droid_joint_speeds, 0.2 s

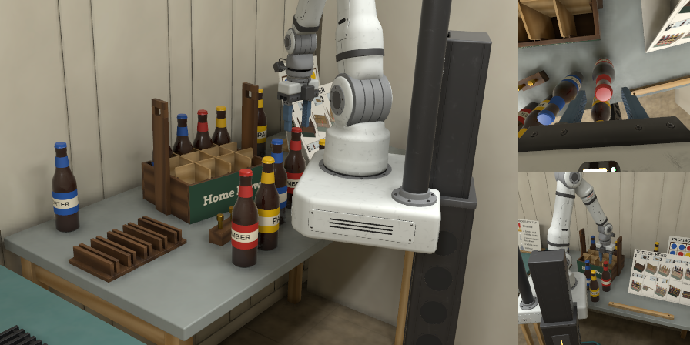R joints 54 12 141 0 27 -21, 248 -259 241, 0 0 -100, -55 -83 0, 57. Torso joints 602. Base. Camera -62 1393 733, 23 -91 -35, -97 -25 2

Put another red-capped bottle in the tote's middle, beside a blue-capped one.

[0.00, 0.34, 0.05, 0.01, -0.39, -0.01, 0.48, 0.000, 0.000, 0.000, 0.00]
